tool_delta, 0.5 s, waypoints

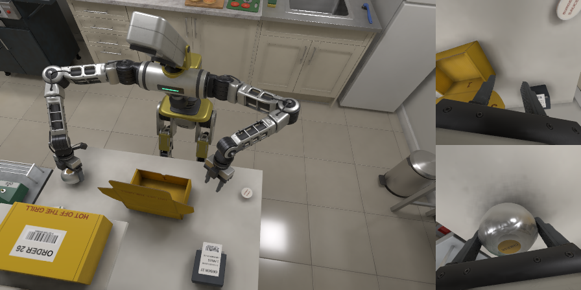R -651 1084 547, -11 97 -23, 90 0 -44, 96. L 13 937 437, -22 94 -26, 76 0 -65, 50. Base. Camera 1118, 3 83 56, 100 -4 0

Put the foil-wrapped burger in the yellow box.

R495563411499500497498 L501500500
